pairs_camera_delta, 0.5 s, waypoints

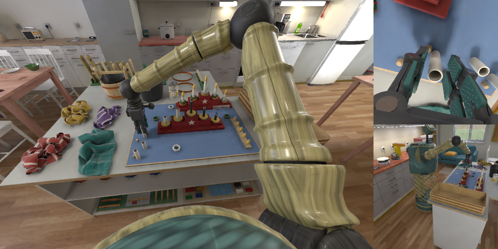R -242 18 732, 0 73 68, 12 68 -73, 36. Base. Head -20 43. Camera 592, 0 -73 -68

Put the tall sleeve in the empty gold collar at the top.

position x=+0 y=-6 z=-5 grip=-21 | base forward=+0 left=+0 turn_left=+0.0
